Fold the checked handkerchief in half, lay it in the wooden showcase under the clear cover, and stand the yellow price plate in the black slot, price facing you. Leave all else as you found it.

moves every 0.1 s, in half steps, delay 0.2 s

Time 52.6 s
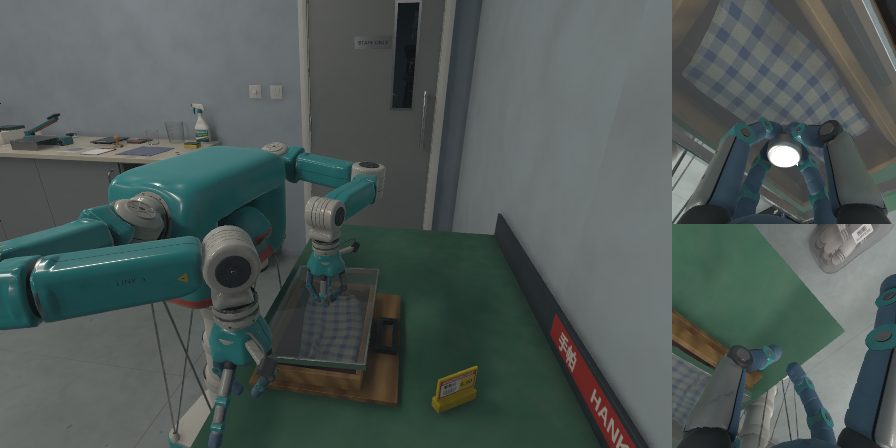C523 R468608349500600500402500518012t500487623i596500609m500513623r406500610e398555329 L496624431500600501599500489015t500512622i511500622m500484623r483500623e524572498

Lt499479485i467497473m498538469r537498470
Lt499479486i467497473m498538469r537497470
L496496501t499479486i467497473m498538469r537497470
L496498501t499479486i468497473m498538469r537497470
Lt499479486i468497473m498538469r537497470
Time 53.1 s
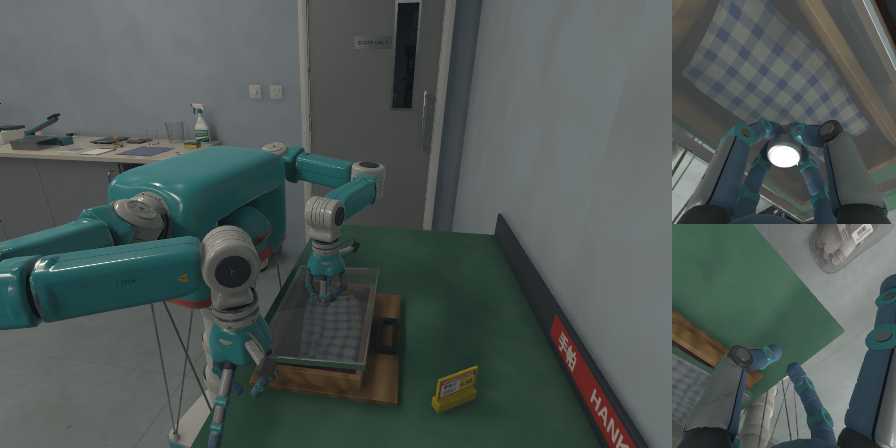C523 R468608349500600500402500518012t500487623i596500609m500513623r406500610e398555329 L496624431500600500599500488015t500512622i511500622m500484623r483500623e524572498

Lt499479486i468497473m497538469r537497469
Lt499479486i468497473m497538469r537497469
Lt499479486i468497473m497538469r537497469
L500496500498500501500t499479486i468497473m497538469r537497469
L499500498499500504500t499479486i468497474m497538469r537497470
L499502496500500506500t499479486i468497474m497538469r537497470
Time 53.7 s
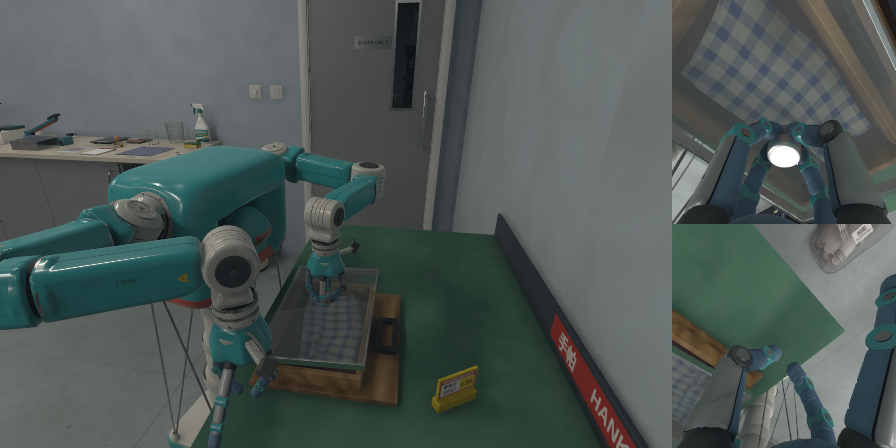C523 R468608349500600500402500518012t500487623i596500609m500513623r406500610e398555329 L495625431500600500599500488015t500512622i511500622m500484623r483500622e524572498

L496502495497500505500t499479486i468497473m497538469r537497469
L496506495497500505500t499479486i468497474m497538469r537497469
L497510497t499479487i468497474m497538469r537497470
L498514501t499479487i468497474m497538469r537497470
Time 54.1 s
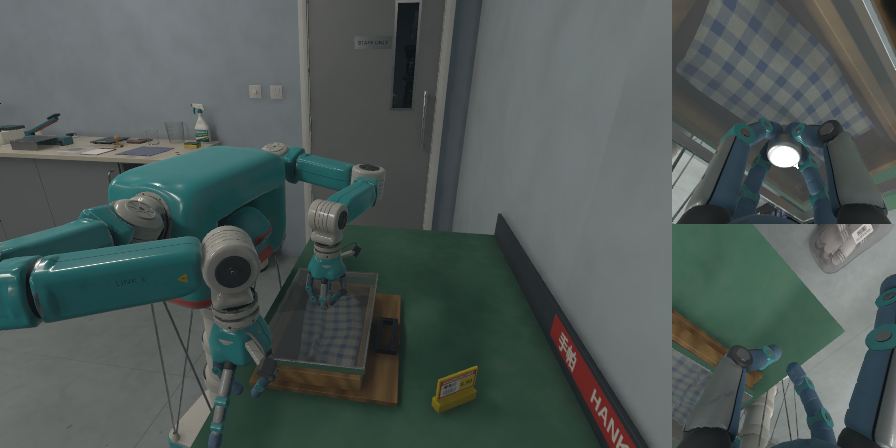C523 R468608349500600500402500518012t500487623i596500609m500513623r406500610e398555329 L495626430496600500599504489015t500512622i511500622m500484623r483500622e524574498

L498516501t499479487i468497474m497538469r537497470
L498518501t499479486i468497474m497538468r537497469
L498518501t499479486i468497474m497538468r537497469
L500510500t499479486i468497474m497538468r537497469
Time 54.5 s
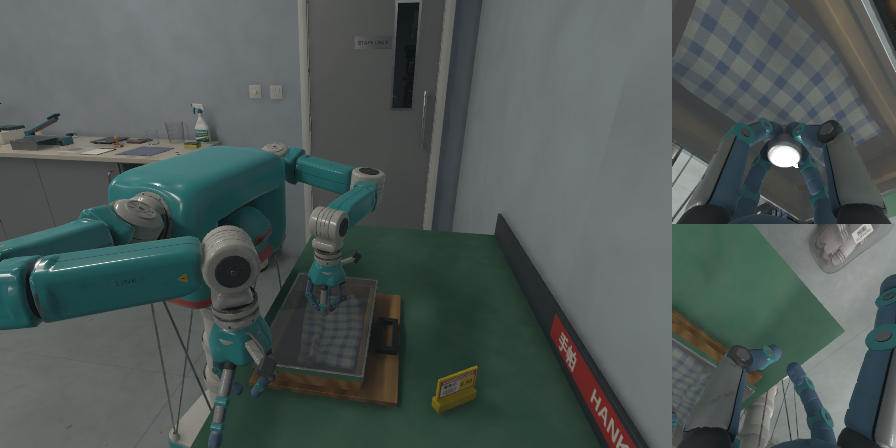C523 R468608349500600500402500518012t500487623i596500609m500513623r406500610e398555329 L495630430495600499599505488015t500512622i511500622m500484623r483500623e523577498

Lt499479486i468497474m497538468r537497469
Lt499479486i468497474m497538469r537497469
Lt499479486i468497474m497538469r537497470
L499500503t499482489i472498479m498534475r533498476
Lt500492496i487498493m499516492r516498492
L499500503501500502500t500501500i501500500m500499500r500500501
Lt500502500i502500500m500498500r498500500
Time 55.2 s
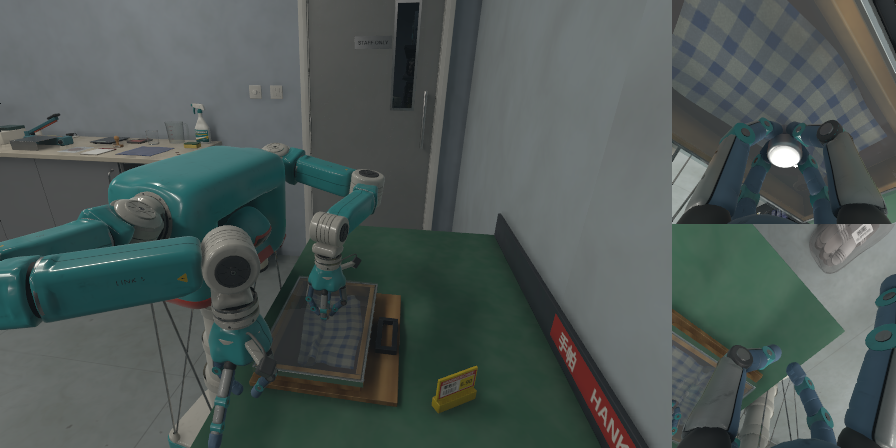C523 R468608349500600500402500518012t500487623i596500609m500513623r406500610e398555329 L495633430495600499599505488015t500512622i511500622m500484623r483500623e523578498

Lt500503500i503500500m500498500r498500500
L498500501t500504499i503500499m500497499r497500499
Lt500511500i514500500m500490499r490500499
Lt500518501i520500501m500483500r482500500
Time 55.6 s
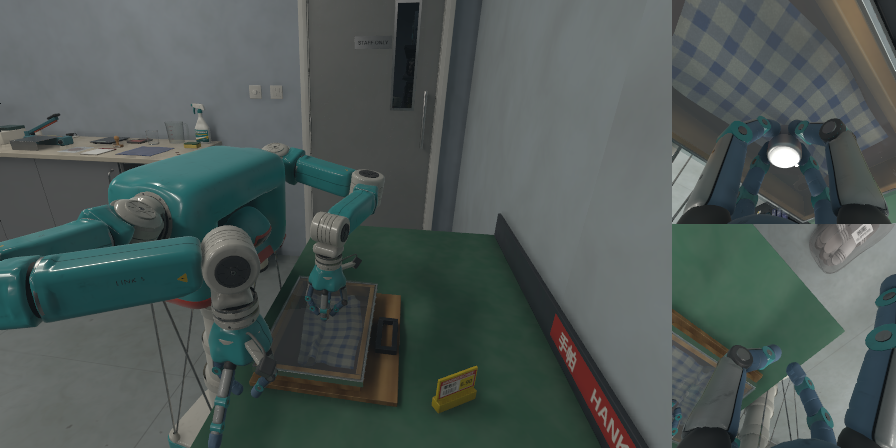C523 R468608349500600500402500518012t500487623i596500609m500513623r406500610e398555329 L495633430494600499599506489021t500516622i514500623m500481624r480500623e523579498

Lm500486500r487500500
hold
Lr498500500
hold
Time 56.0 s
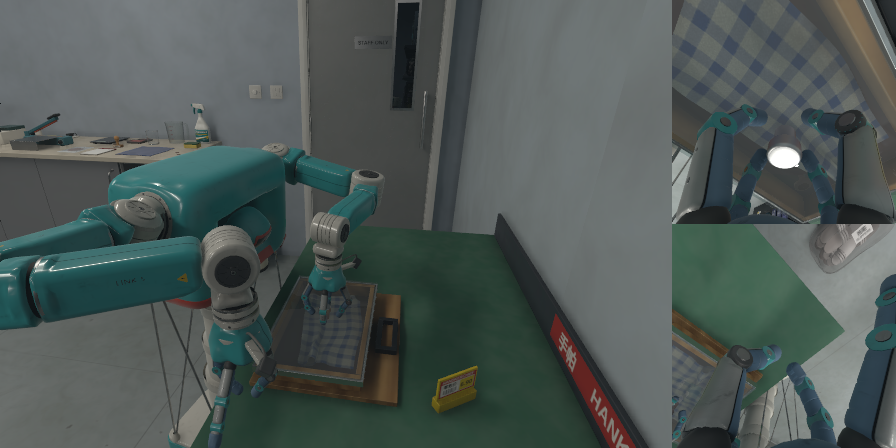C523 R468608349500600500402500518012t500487623i596500609m500513623r406500610e398555329 L495633430494600499599506489052t500532623i532500623m500467623r466500623e523579498

Lt500501500
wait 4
L498480501
L498456501
L500434500
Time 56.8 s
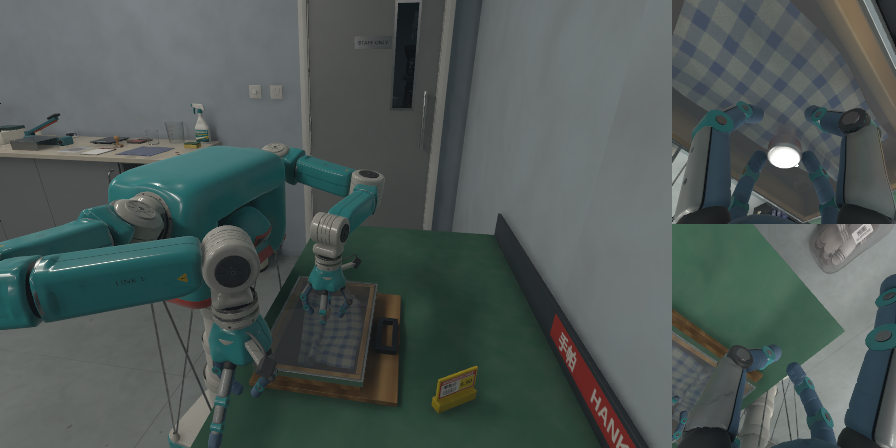C523 R468608349500600500402500518012t500487623i596500609m500513623r406500610e398555329 L495633430494600499599506488056t500535623i534500624m500465623r465500623e523579498

L500422500
L498426501
L498438501
L498462501
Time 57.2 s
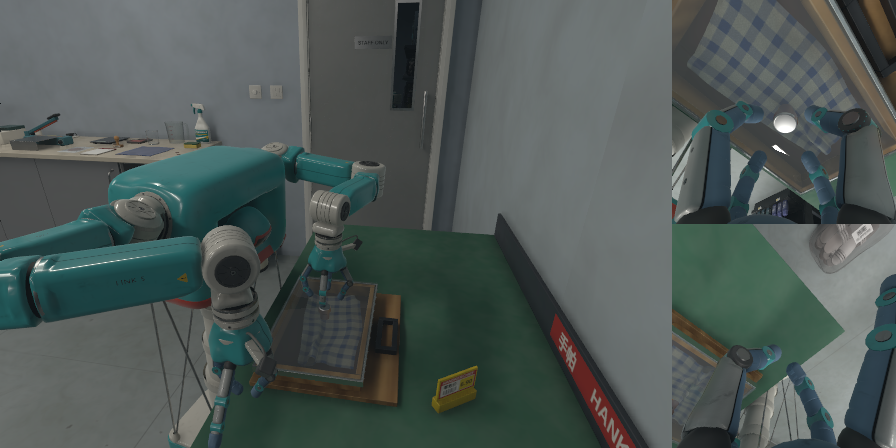C523 R468608349500600500402500518012t500487623i596500609m500513623r406500610e398555329 L495619430494600499599506488056t500535623i534500624m500465623r465500623e524572498

hold
hold
hold
hold
hold
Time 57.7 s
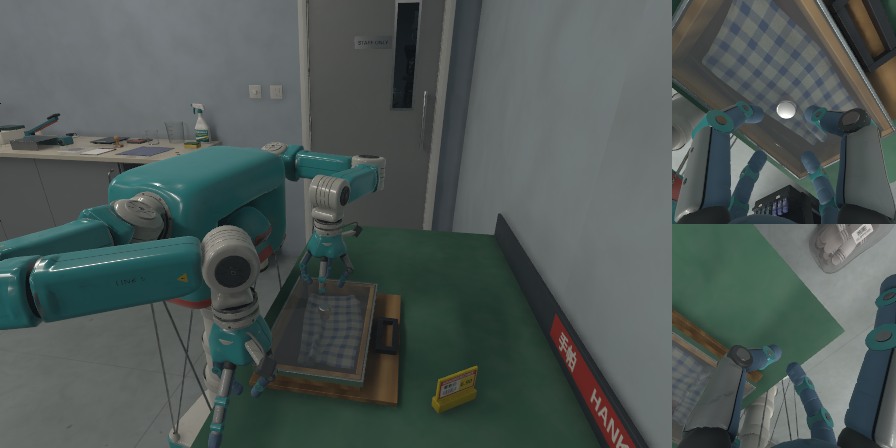C523 R468608349500600500402500518012t500487623i596500609m500513623r406500610e398555329 L495612430494600499599506488056t500535623i534500624m500465623r465500623e524567498

hold
L499498498
hold
L498498501
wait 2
B501500508
B502500523
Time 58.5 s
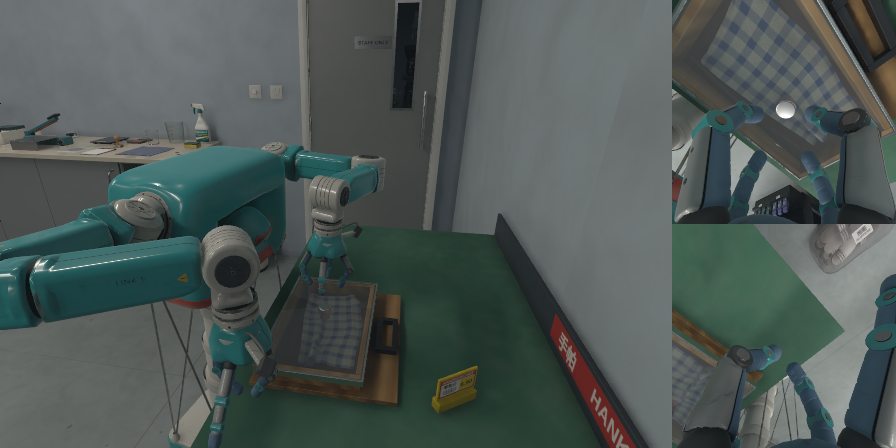C523 R468608349500600500402500518012t500487623i596500609m500513623r406500610e398555329 L495613429494600499599506488056t500535623i534500624m500465623r465500623e524567498

L501498502 B502500542
R501496502 B503502555
R502498501 B503503559
B503505555
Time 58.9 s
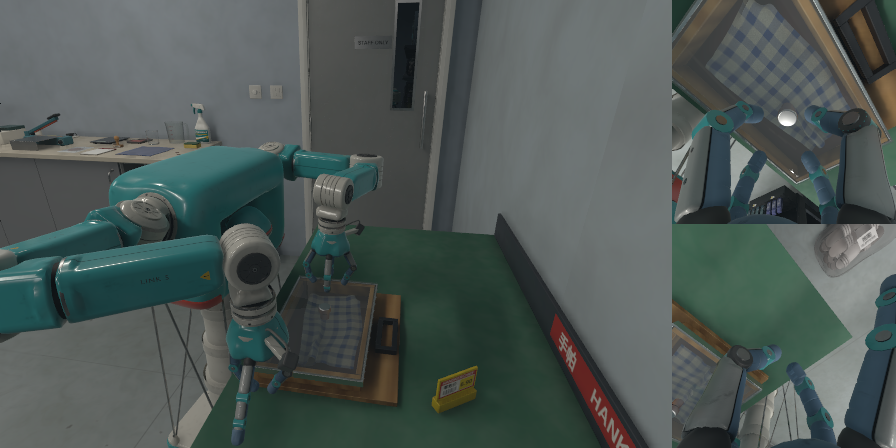C523 R476608351501600500401501512012t500487623i596500609m500513623r406500610e407555328 L498613434494600499600506495056t500535623i534500624m500465623r465500623e522567503

B503507544
B502509525
B501510508
R494496498 L494496498500500498500
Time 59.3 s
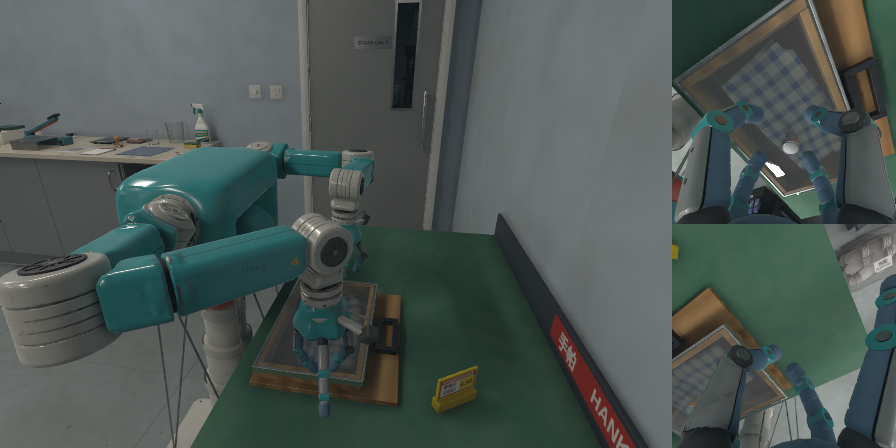C523 R498608361500600500400500495012t500487623i596500609m500513623r406500610e434555326 L505613446494600498599506511056t500535623i534500624m500465623r465500623e517567518

hold
hold
hold
hold
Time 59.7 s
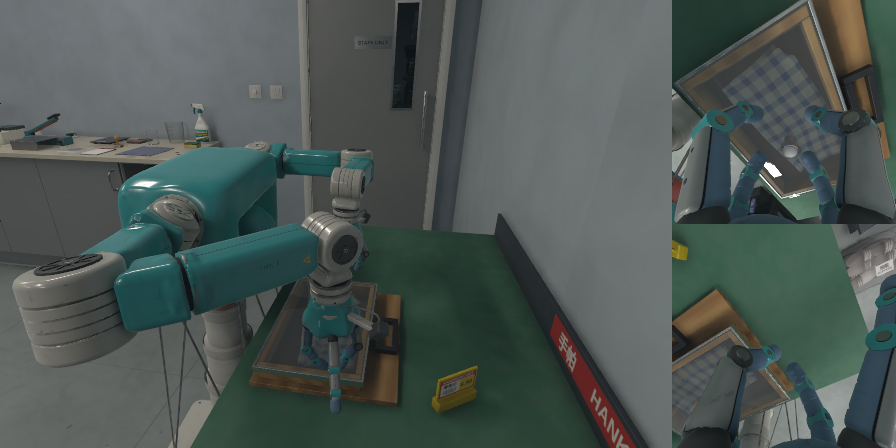C523 R499608361500600500400500494012t500487623i596500609m500513623r406500610e436555326 L506613446495600498599505513056t500535623i534500624m500465623r465500623e517567519

hold
R523500506500514500500t500494500m500506500 L502496524 B500500500
R549504514500528500500t500486500m500514500 L506496550
R574508524500542500500t500481500m500519500 L512496575
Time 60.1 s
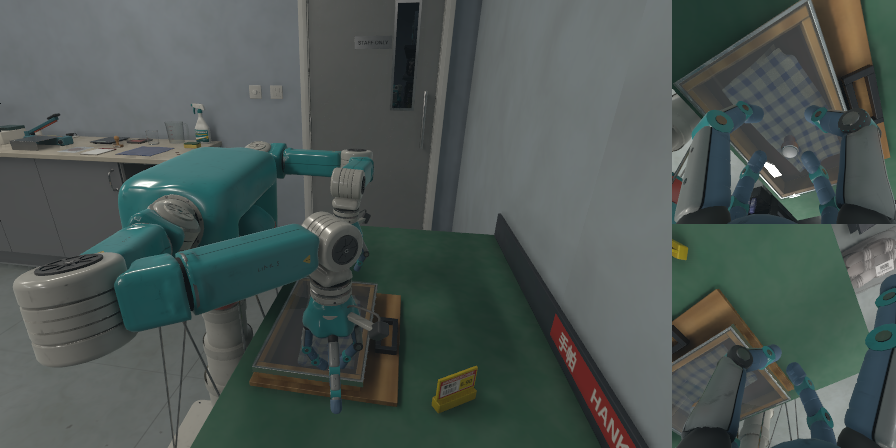C523 R499608361500600500400500494012t500487623i596500609m500513623r406500610e436555326 L506613446495600498599505513056t500535623i534500624m500465623r465500623e517567519

R588510525500552500500 L513494589
R594512527500556500500 L513492597
R598512529500558498500 L512492601
R601512530500558498500 L512494603
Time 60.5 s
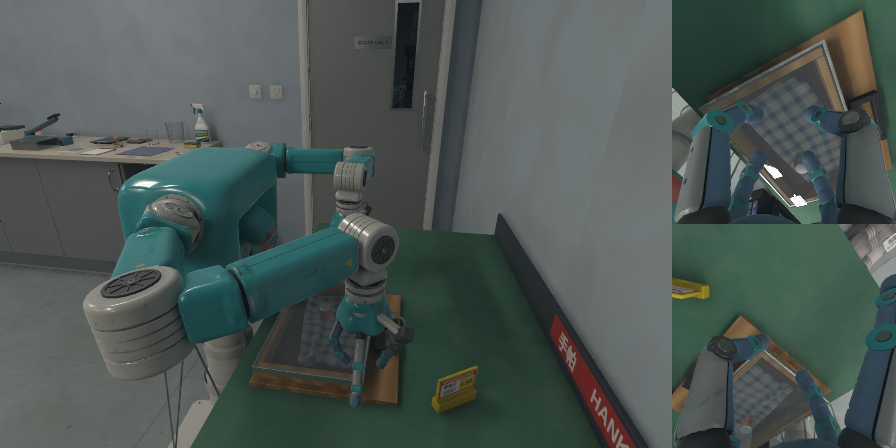C523 R514610365500600501403500524045t500470624i596500609m500528623r406500610e452562329 L508612461495600497599505513056t500535623i534500624m500465623r465500623e519567534

R599512531498558500500 L514494603
R600512528498560500500 L514492603
R598512529500558498500e576504572 L514492603500500502500
R594512527500556496500 L514492601
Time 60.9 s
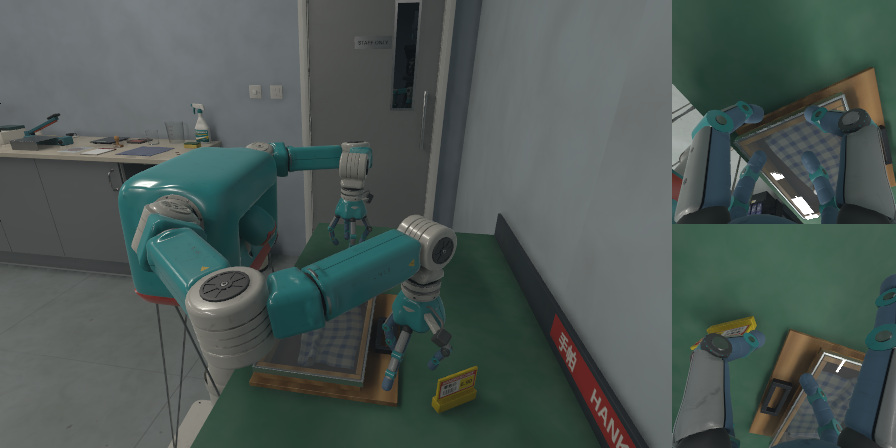C523 R534613371500600500419499559052t500467623i596500609m500532623r405500610e472568341 L511611481496600497599505513056t500535623i534500624m500465623r465500623e517567557

R586516524500552498500 L514492601
R555532516500532498500 L514494601
R523542506500514498500 L514494601
R504528498 L514492601
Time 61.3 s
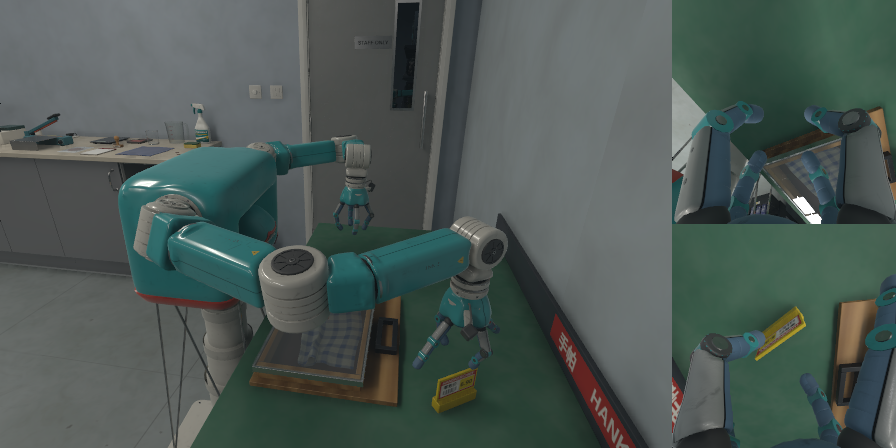C523 R558617378499600500456499590052t500467623i596500609m500533623r405500610e489570359 L515610507495600497599505513056t500535623i534500624m500465623r465500623e508566580

R498508498 L516490601
L516492603
L514494601
L513492597
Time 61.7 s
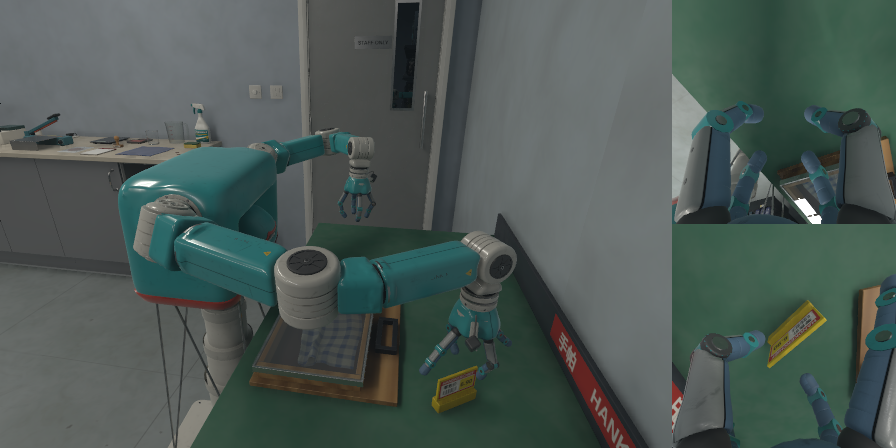C523 R561623379500600500462500592052t500467623i596500609m500533623r405500610e491573362 L519609530495600497599505513056t500535623i534500624m500465623r465500623e493563598

L513492591
L512494577
L508496558
L504496532
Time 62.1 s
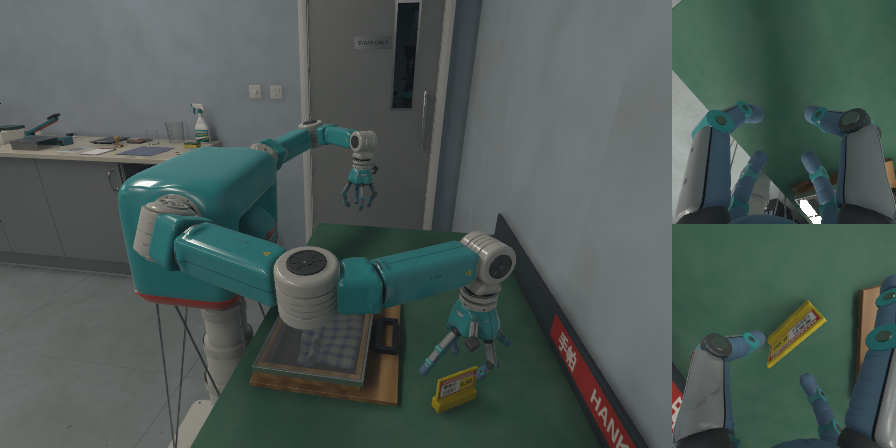C523 R561623379500600500462500592052t500467623i596500609m500533623r405500610e491573362 L523608552495600497599505513056t500535623i534500624m500465623r465500623e478558608

hold
hold
hold
hold
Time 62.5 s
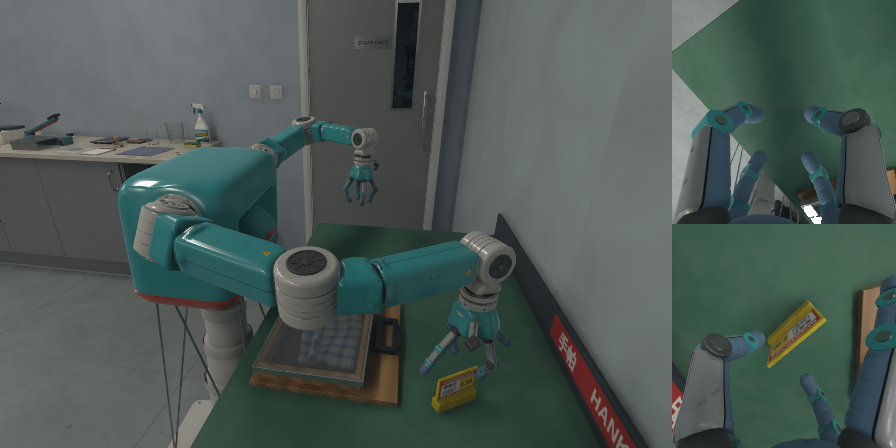C523 R561623379500600500462500592052t500467623i596500609m500533623r405500610e491573362 L524608560495600498599505513056t500535623i534500624m500465623r465500623e473556610

R488510503t500505500m500496500r498500498
R478526506t500506500m500495500
R482538503t500506500m500495500
R490544501500498500500t500506500m500495500r498500498
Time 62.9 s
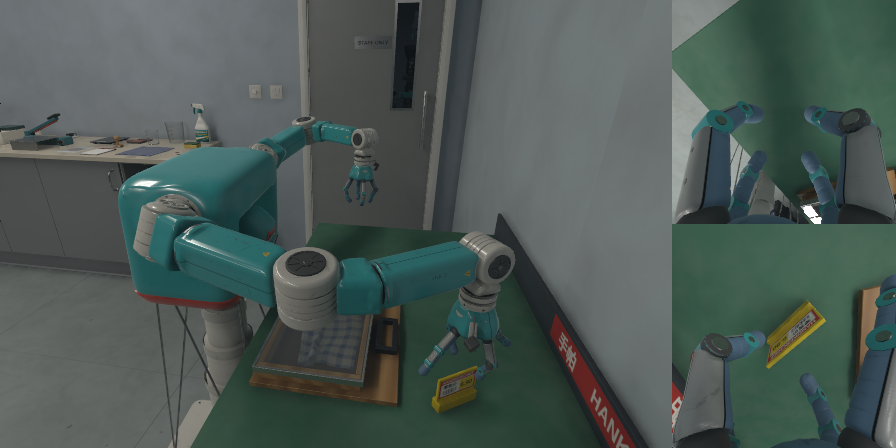C523 R560624379500600500462500592050t500468623i596500609m500532623r405500610e490573361 L524608559495600498599505513056t500535623i534500624m500465623r465500623e473556610

R496542500t500506500m500495500
R498532500t500506500m500495500
R498516502t500506500m500495500
Rt500506500m500495500
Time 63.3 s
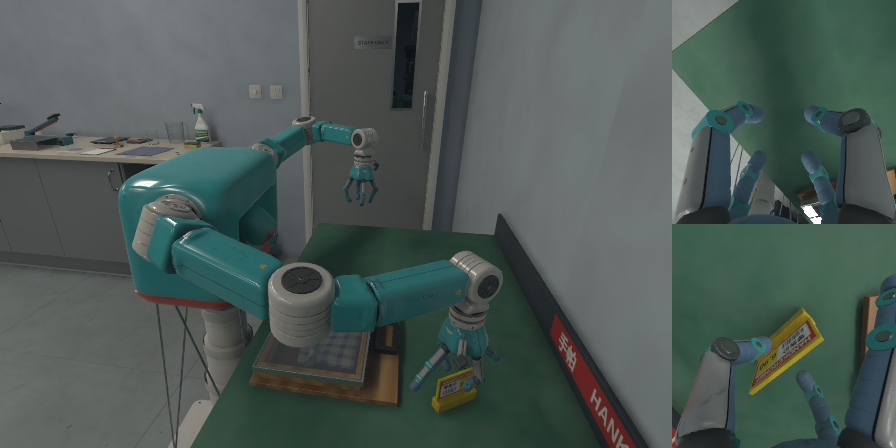C523 R558634379500600500461500592036t500476623i596500609m500526623r406500610e488578359 L524608559495600498599505513056t500535623i534500624m500465623r465500623e473556610

R500498500t500506500m500495500
Rt500506500m500495500
Rt500506500m500495500
Rt500506500m500494500
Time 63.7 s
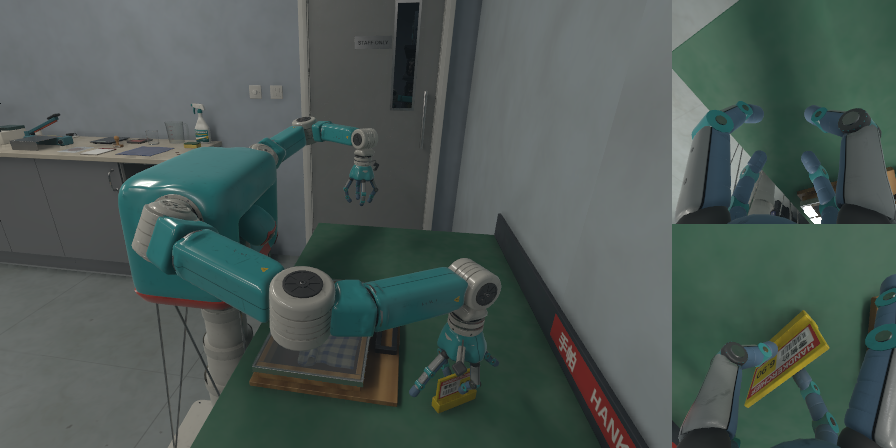C523 R558637380500600500461500592024t500483624i596500609m500521623r406500611e488580359 L524608559495600498599505513056t500535623i534500624m500465623r465500623e473556610

Rt500506500m500494500
R498496500t500506500m500494500
Rt500506500m500494500
R498496500t500505499m500494499
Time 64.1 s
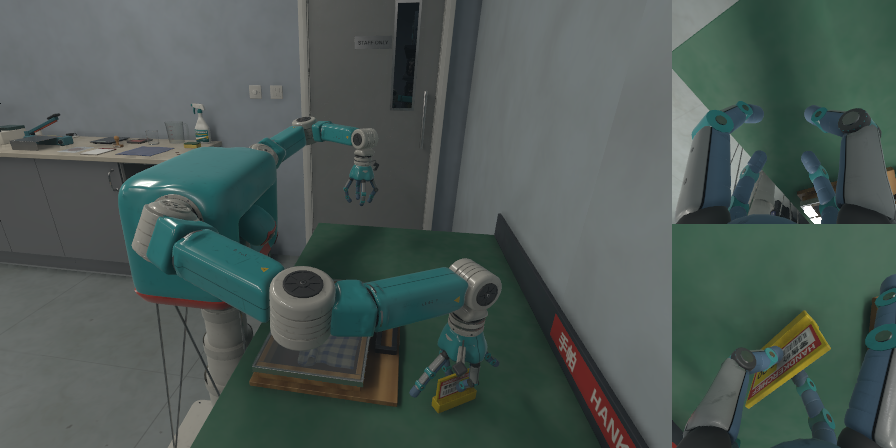C523 R558637380500600500461500592011t500490624i596500609m500515624r406500611e488580359 L524608559495600498599505513056t500535623i534500624m500465623r465500623e473556610

Rm500494499
Rt500505497m500493496r498500498
Rt500511493i497500503m500485491r500500499
Rt500517489i495500504m500477484r503500502
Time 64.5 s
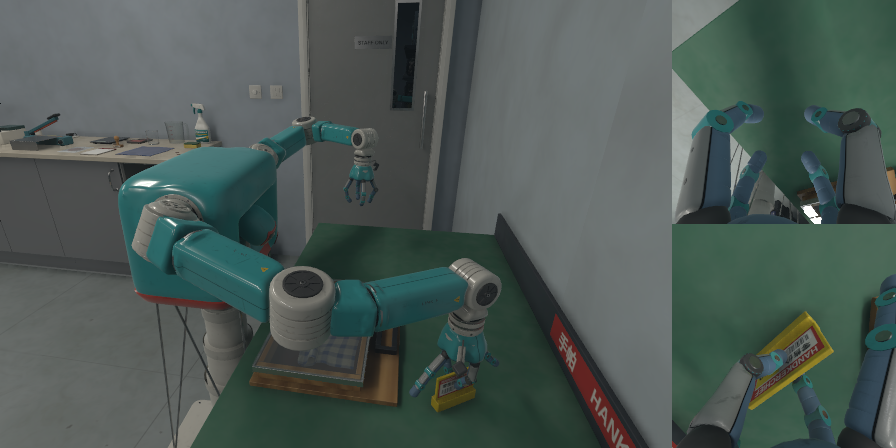C523 R558636380500600500461500592002t500495624i596500609m500510624r406500611e488580359 L524608559495600498599505513056t500535623i534500624m500465623r465500623e473556610

Rt500517488i495500504m500476483r505500504
Ri495500504r504500503
R498492500i495500504r503500502
R498472500t500516489i495500504r502500501
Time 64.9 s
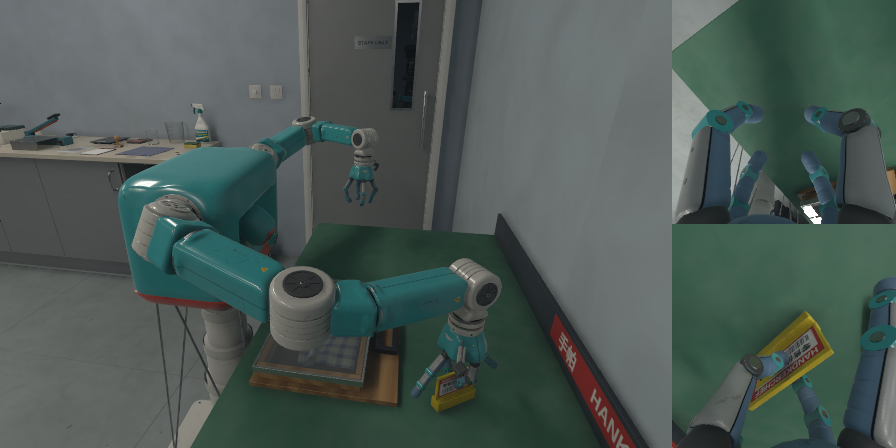C523 R558636380500600500461500592000t500496623i593500611m500509623r410500614e488580359 L524608559495600498599505513056t500535623i534500624m500465623r465500623e473556610

R498448502500502500500i494500504
R495426508500510500500i494500504r499500499
R489420515500520498500e501458492
R482442529500542498500i495500503r497500498
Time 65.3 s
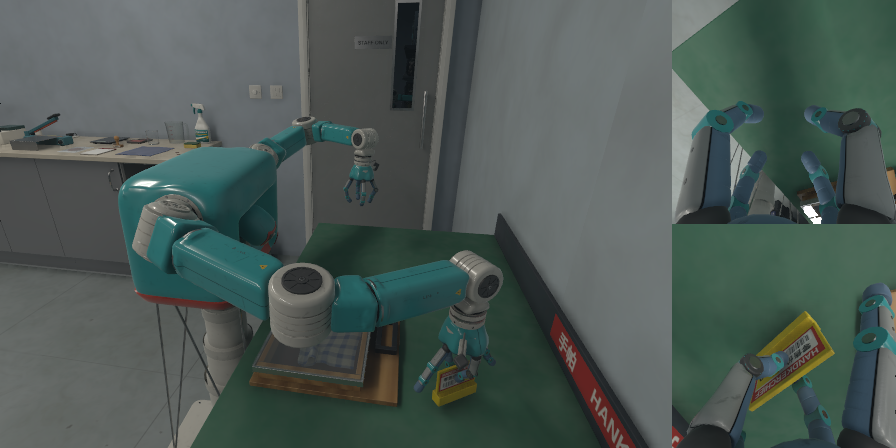C523 R558631380500600500461500592000t500497623i587500616m500509623r418500619e488577359 L524608559495600498599505513056t500535623i534500624m500465623r465500623e473556610

R473472544502562498500
R470492548502570496500
R470498548502570496500
R470498550504570496500
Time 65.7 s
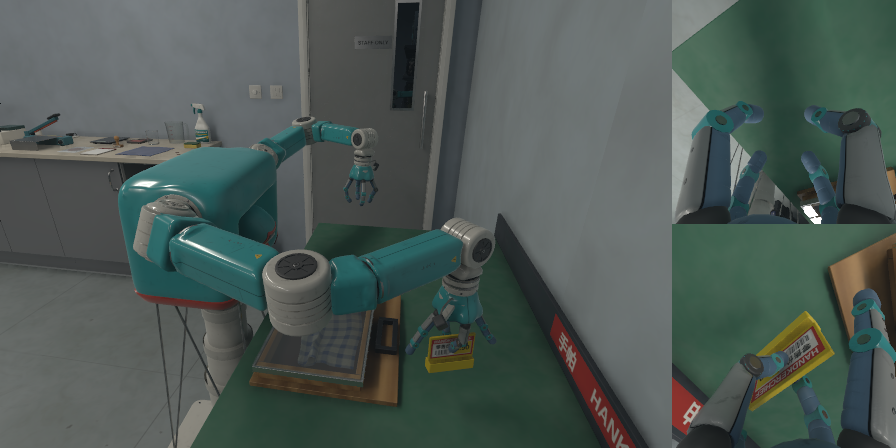C523 R555620385501600500484500599000t500497623i582500619m500509623r419500620e488572357 L524608559495600498599505513056t500535623i534500624m500465623r465500623e473556610

R470498552506570496500
R472498550506570494500
R470500550505570492500e498506498
R470500550507570491500e498504498
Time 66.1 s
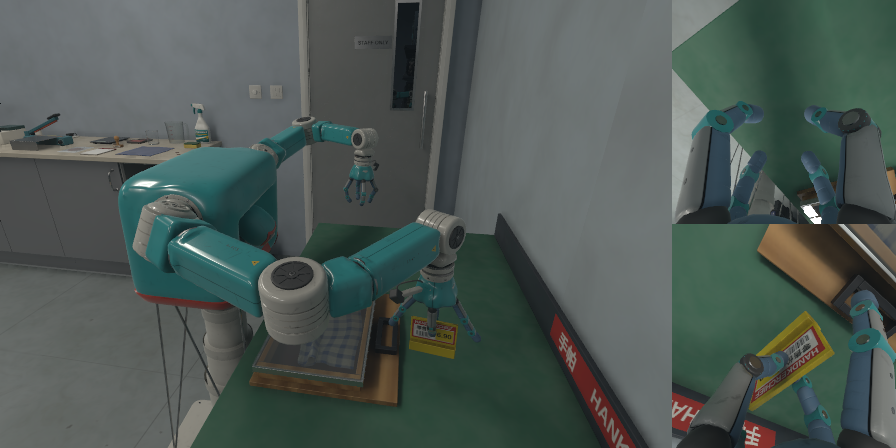C523 R548620397504600501542498591000t500497623i580500620m500509623r418500620e487574355 L524608559495600498599505513056t500535623i534500624m500465623r465500623e473556610

R470498548509570491500
R470498548511570491500
R470498550511570491500
R470498550513568489500
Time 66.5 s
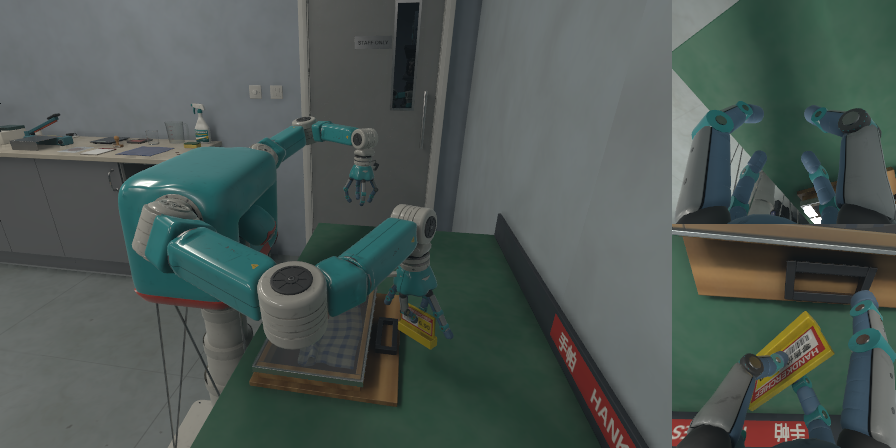C523 R542620408511599501582490557000t500497623i580500620m500509623r418500620e486576355 L524608559495600498599505513056t500535623i534500624m500465623r465500623e473556610

R472500548515568487500
R471506544513562489500
R473514536511550491500
R478524524506530496500
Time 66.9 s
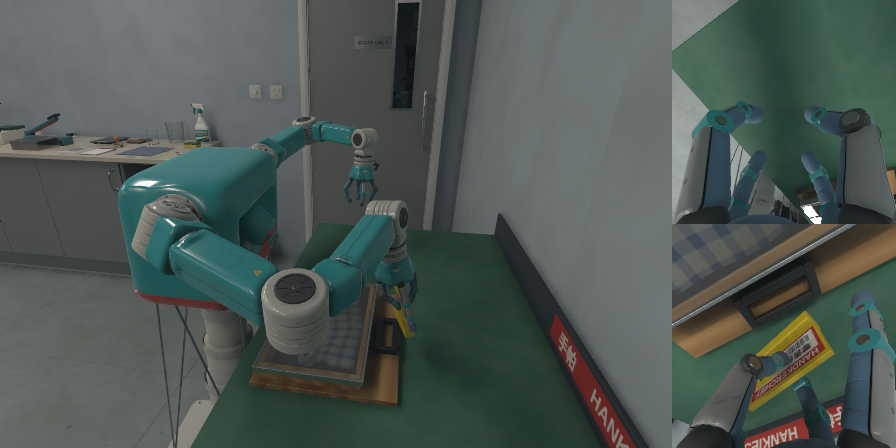C523 R536620419520598503598480507000t500497623i580500620m500509623r418500620e487580357 L524608559495600498599505513056t500535623i534500624m500465623r465500623e473556610

R483530509502512500500
R490520501
R496504500t500515490i499500501m500475482
hold
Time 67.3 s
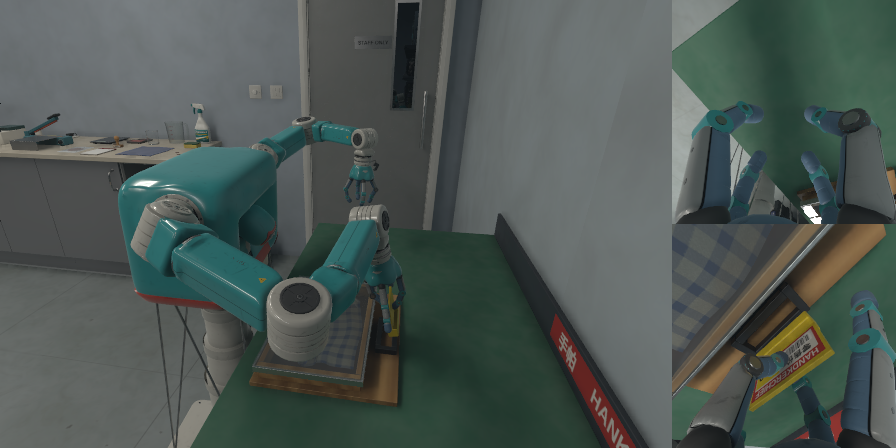C523 R531625424524597502596476482000t500497623i580500620m500509623r418500619e487585359 L524608559495600498599505513056t500535623i534500624m500465623r465500623e473556610

hold
Ri502500499
R498496500500500498500i504500498
R496498500
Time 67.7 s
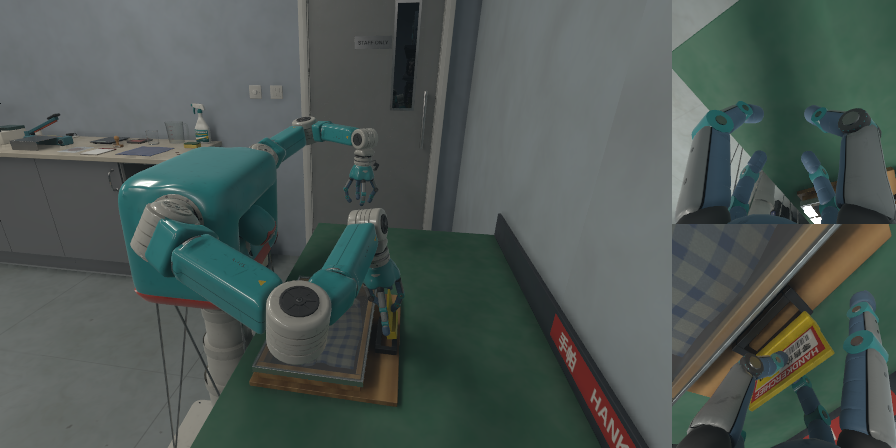C523 R531627424524597502596477482000t500497623i580500621m500509623r418500619e487586359 L524608559495600498599505513056t500535623i534500624m500465623r465500623e473556610

R492504501500500498500
R490506501498500496500
R488506501498500496500
R490506501
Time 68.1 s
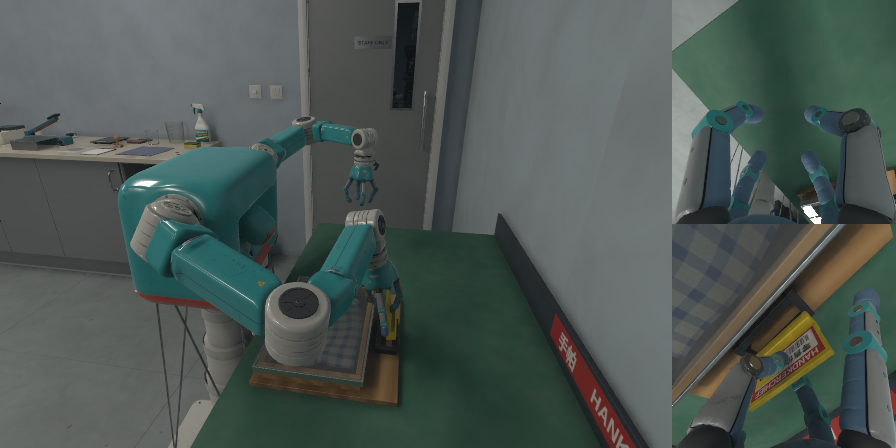C523 R530628424526597502595475482000t500497623i582500619m500509623r418500619e486586359 L524608559495600498599505513056t500535623i534500624m500465623r465500623e473556610

R492506497500500498500
R492506497
R490504497
R490500495
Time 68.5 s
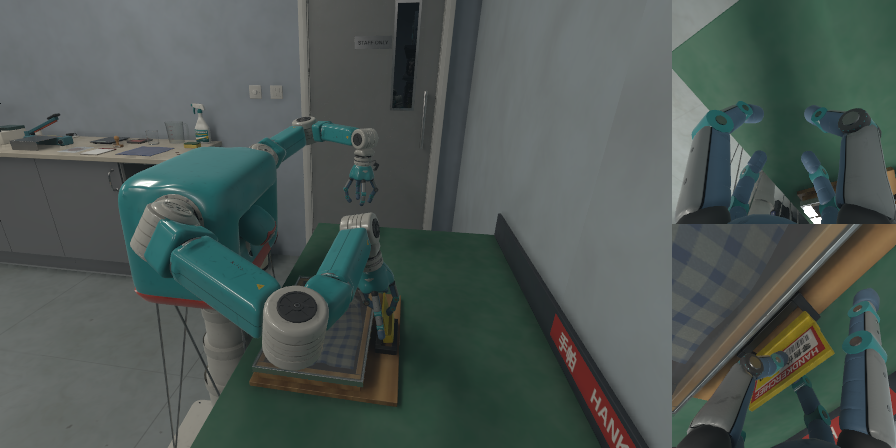C523 R528630424527596501595473482000t500497623i582500619m500509623r417500619e486588358 L524608559495600498599505513056t500535623i534500624m500465623r465500623e473556610

R490500495
R492500497
R496502498498502504500
R502502500499502508500
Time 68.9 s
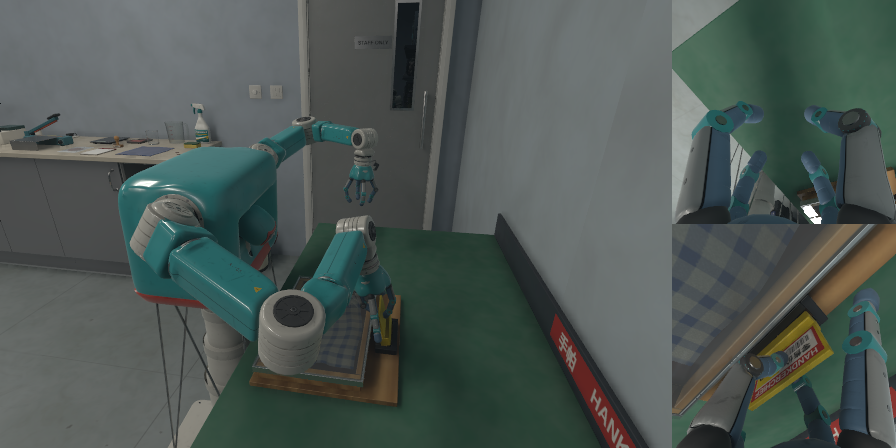C523 R526630423527596501595473482000t500497623i582500619m500509623r417500619e484588356 L524608559495600498599505513056t500535623i534500624m500465623r465500623e473556610

R506502502499500514500
R510502501497500518500
R512504503498500520500
R514504503500500520500
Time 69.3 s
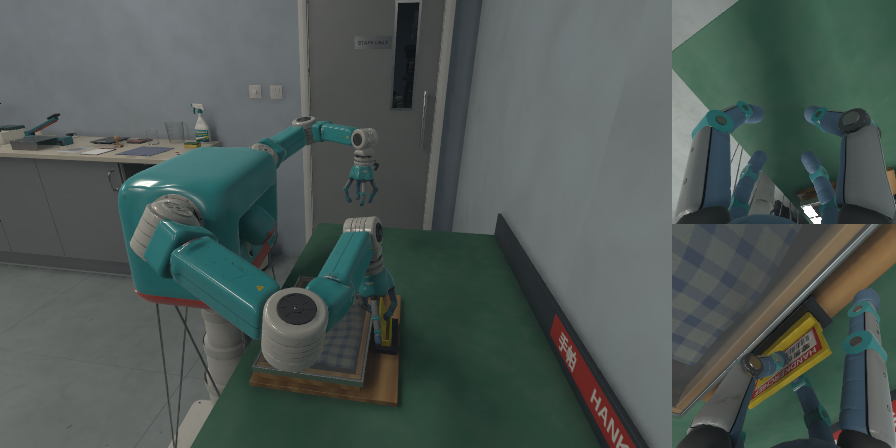C523 R527632423521598500596479482000t500496623i582500619m500509623r417500619e485588358 L524608559495600498599505513056t500535623i534500624m500465623r465500623e473556610

R514504501500500520500
R510502501499500516500
hold
hold
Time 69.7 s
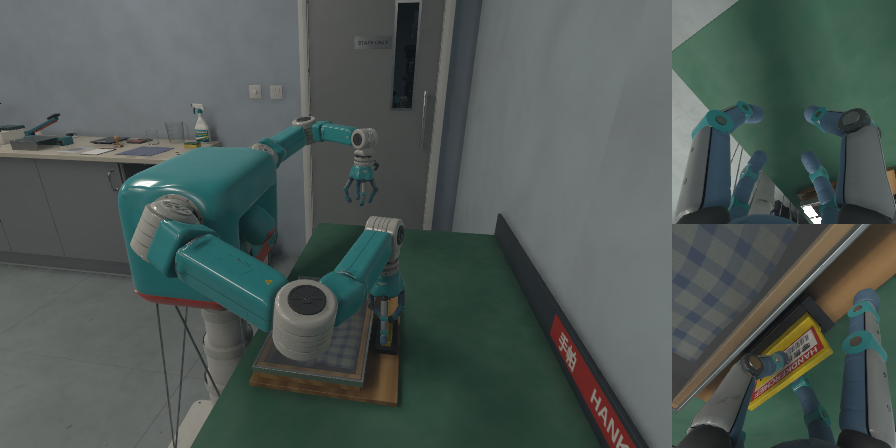C523 R530633423504600499598496482000t500496623i582500619m500509623r417500619e489588363 L524608559495600498599505513056t500535623i534500624m500465623r465500623e473556610

hold
Rt500508495m500487492r499500499
Rt500501500i501500500m500499500r499500500
Rt500499500m500501500
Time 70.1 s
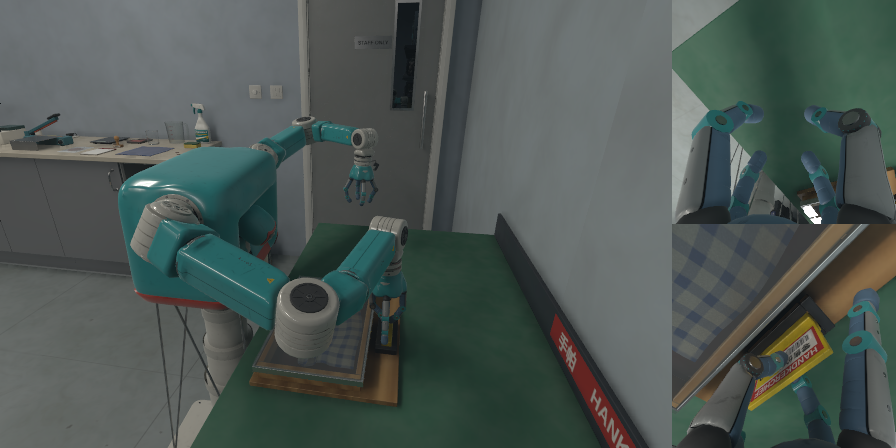C523 R530633424503600499598497482000t500496623i582500619m500509623r417500619e489588364 L524608559495600498599505513056t500535623i534500624m500465623r465500623e473556610

Rt500498500m500503500r499500499
Rt500496499m500503499
Rt500489499i504500498m500507499r496500497
Rt500482500i508500494m500515500r491500494
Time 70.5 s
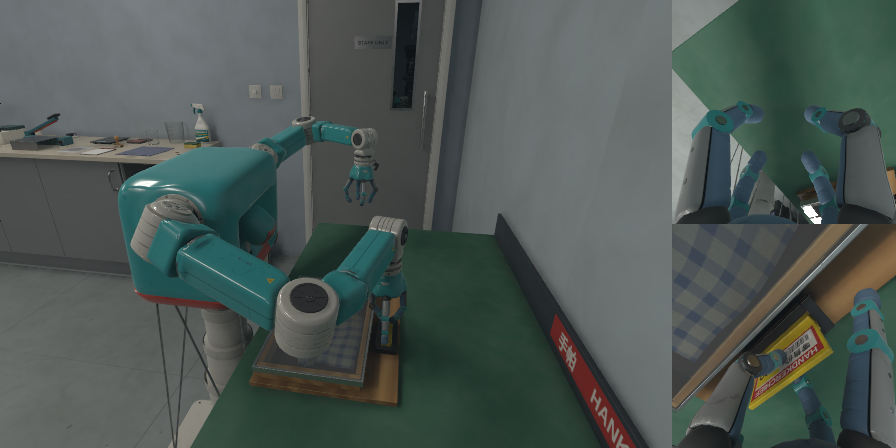C523 R530633423503600499598497482003t500494624i582500619m500511624r418500619e489588364 L524608559495600498599505513056t500535623i534500624m500465623r465500623e473556610

Rt500481500i510500493m500516500r489500492
Rm500512500r491500493
Rm500506500
Rr497500497
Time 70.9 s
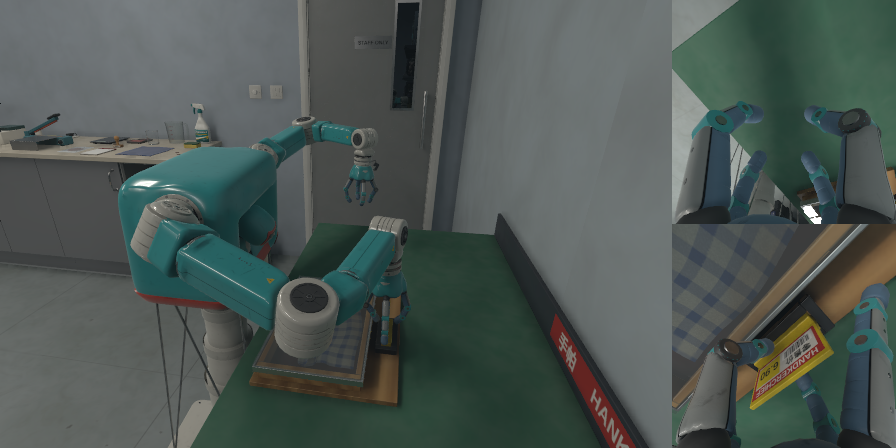C523 R530633423503600499598497482036t500476623i588500615m500525623r408500613e489588364 L524608559495600498599505513056t500535623i534500624m500465623r465500623e473556610

Ri503500497r497500497
Ri503500497
hold
R498486500
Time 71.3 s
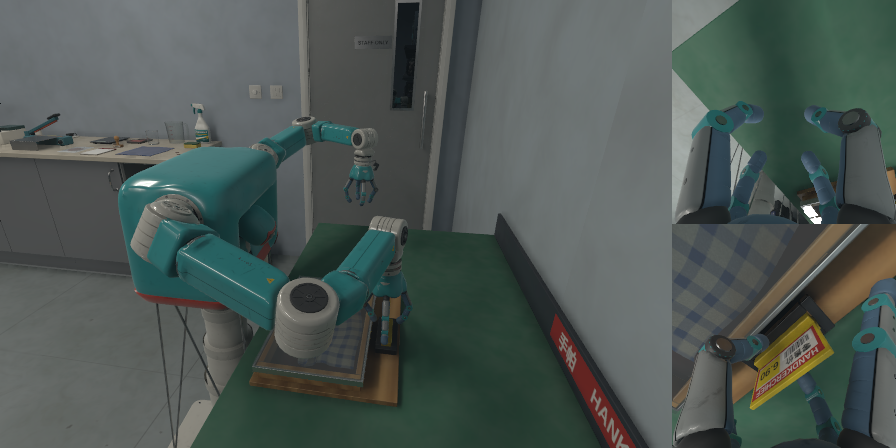C523 R530633423503600499598497482043t500472623i592500613m500528623r408500612e489588364 L524608559495600498599505513056t500535623i534500624m500465623r465500623e473556610

R498466500e506478500
R496442498e508464497
R492424497e505444490
R475422488e496438476
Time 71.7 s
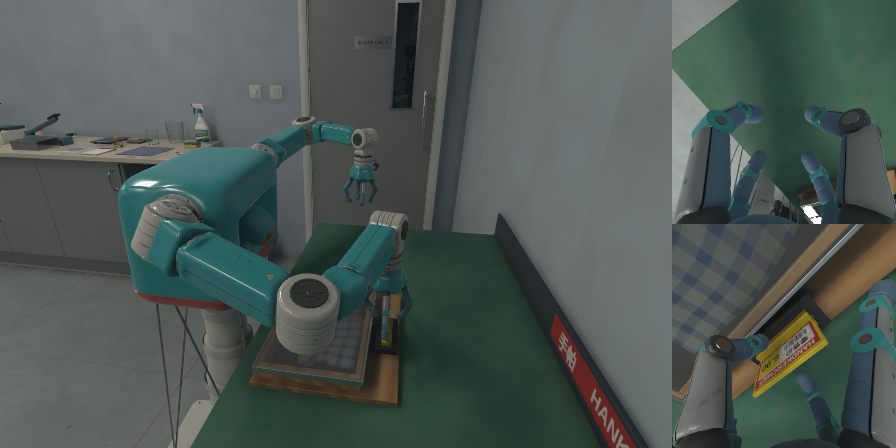C523 R530629423503600498598497482043t500472623i591500613m500528623r408500613e490586364 L524608559495600498599505513056t500535623i534500624m500465623r465500623e473556610

R452432474e481436457
R435444461e466446444
R428452455e458462443
R429460457e456474447
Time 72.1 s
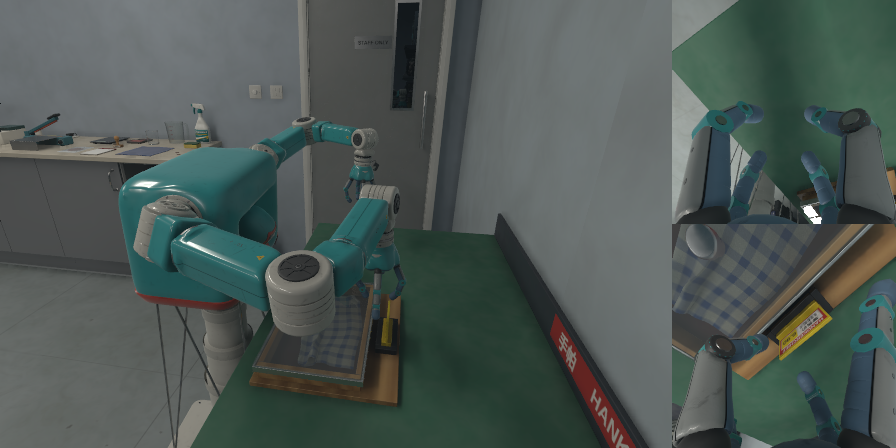C523 R524615420503600498598497482043t500472623i591500613m500528623r409500613e489573358 L524608559495600498599505513056t500535623i534500624m500465623r465500623e473556610

R433466461e456480451
R443470466e461484461
R456474473e468484470 L498496500
R471484484
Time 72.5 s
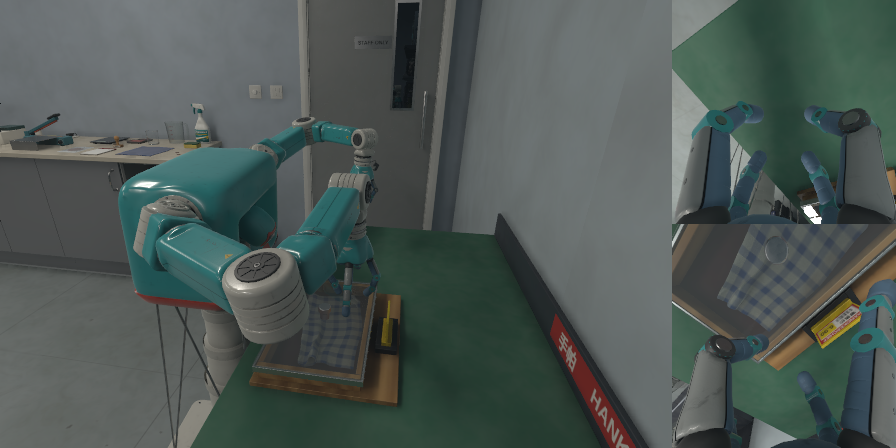C523 R508606410503600498598497482043t500472623i591500613m500528623r408500613e479566346 L524608559495600498599505513056t500535623i534500624m500465623r465500623e473556610

hold
R498498498
hold
R498496500
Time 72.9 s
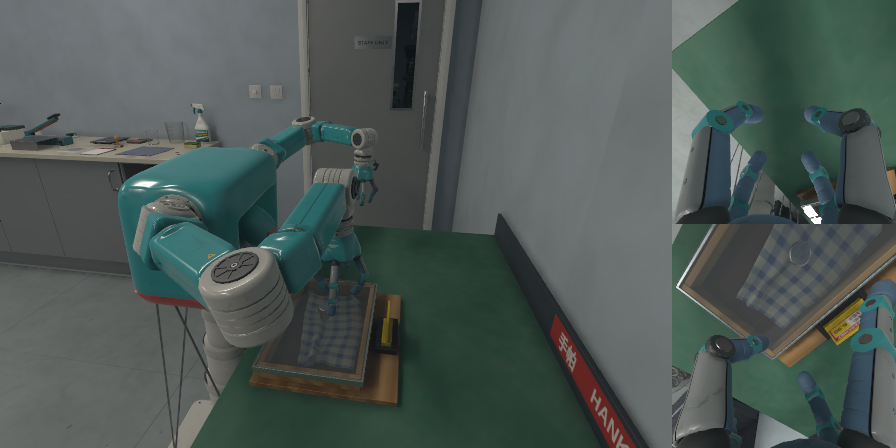C523 R503603407503600498598497482043t500472623i591500613m500528623r409500613e474563342 L524608559495600498599505513056t500535623i534500624m500465623r465500623e473556610

hold
hold
hold
hold
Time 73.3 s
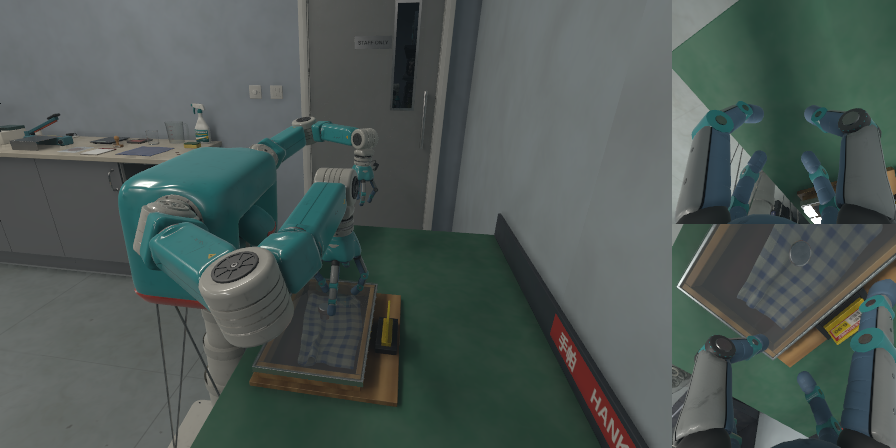C523 R503603407503600498598497482043t500472623i591500613m500528623r409500613e474563342 L524608559495600498599505513056t500535623i534500624m500465623r465500623e473556610

hold
hold
hold
hold
